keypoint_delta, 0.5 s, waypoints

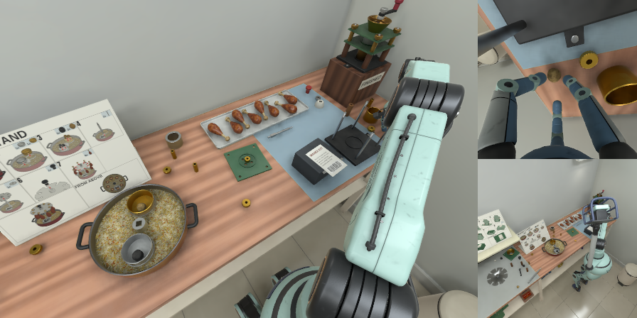R 597 609 625, 22 98 1, 23 -6 97, 45, tips 0 -29 147, 13 12 155, -39 22 147. Base. Head -32 52. Camera 650, 0 79 62, 100 0 0

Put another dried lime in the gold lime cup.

R505520499501501504499501495t500500500i500500500m500500500 B500500500
